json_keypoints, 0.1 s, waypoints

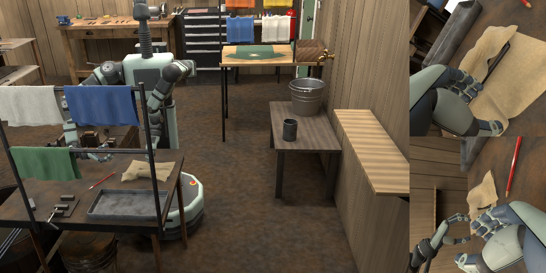R 395 -198 812, -21 87 45, 65 47 -60, 39, tips 13 14 104, 18 65 105, 3 66 105, -11 66 102. L 408 23 764, 0 1 -100, -97 22 0, 48, tips 12 -9 104, 18 -70 105, 3 -70 105, -10 -70 102. Base. Camera 1969 364 1724, -88 -3 -47, -1 100 -4
{"right": {"points": [420.5, -301.7, 758.7, 375.6, -211.4, 830.2, 414.3, -183.6, 794.8], "thumb": [12.6, 13.7, 104.1], "index": [18.0, 65.5, 105.4], "middle": [3.3, 65.8, 105.5], "ring": [-10.9, 66.0, 102.3]}, "left": {"points": [408.0, 22.4, 884.1, 375.1, 31.0, 764.1, 441.6, 15.7, 764.1], "thumb": [12.1, -8.9, 104.5], "index": [17.8, -69.6, 105.3], "middle": [3.2, -69.7, 105.4], "ring": [-10.4, -70.4, 102.3]}, "base": [0.0, 0.0, 0.000]}

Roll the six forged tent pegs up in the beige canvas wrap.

{"right": {"points": [420.5, -302.0, 758.7, 375.5, -211.8, 830.2, 414.4, -183.9, 794.6], "thumb": [12.5, 13.8, 104.1], "index": [18.0, 64.8, 105.4], "middle": [3.3, 65.0, 105.4], "ring": [-10.8, 66.2, 102.3]}, "left": {"points": [407.4, 22.6, 876.5, 374.1, 31.5, 756.8, 439.5, 16.6, 756.3], "thumb": [12.1, -9.8, 104.5], "index": [17.8, -69.3, 105.3], "middle": [3.2, -69.8, 105.4], "ring": [-10.4, -69.6, 102.2]}, "base": [0.4, 0.0, 0.000]}
